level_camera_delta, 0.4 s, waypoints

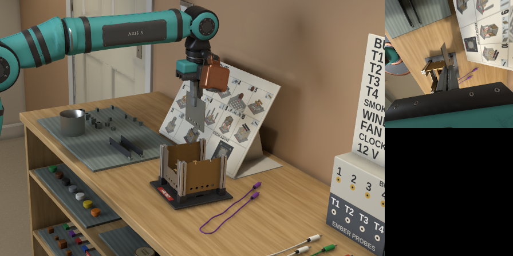R 33 568 1659, 0 100 1, 88 0 47, 1. Base. Camera 795, 2 36 93, 100 -4 0

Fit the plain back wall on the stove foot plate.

R549505415499502500499 B500500500
